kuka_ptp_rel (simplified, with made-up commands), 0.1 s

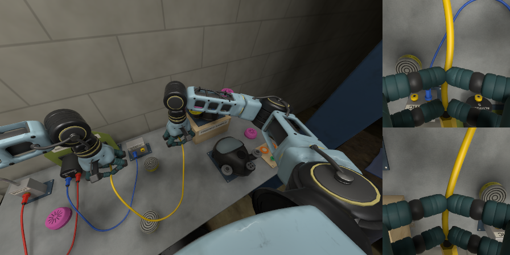R joints 73 45 -69 113 82 -102 -24, 429 -150 246, 0 0 -100, 0 100 0, 0, tips 19 -6 108, 19 7 108, -19 9 109, -19 -9 109. L joints 110 37 -111 111 -78 77 160, 427 110 245, 0 0 -100, 0 100 0, 0, tips 19 6 108, 19 -7 108, -19 -9 109, -19 8 109. Torso joints 813. Base. Camera 125 -39 674, 60 -33 -73, -47 -88 0

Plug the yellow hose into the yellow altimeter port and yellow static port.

R: PTP_REL {A1 0.04, A2 -0.18, A3 -0.04, A4 -0.13, A5 -0.03, A6 -0.04, A7 0.04}
L: PTP_REL {A1 -0.02, A2 0.12, A3 -0.03, A4 -0.02, A5 -0.01, A6 -0.02, A7 -0.13}
SET_base({forward 0.6, left 4.6, turn_left 0.03})
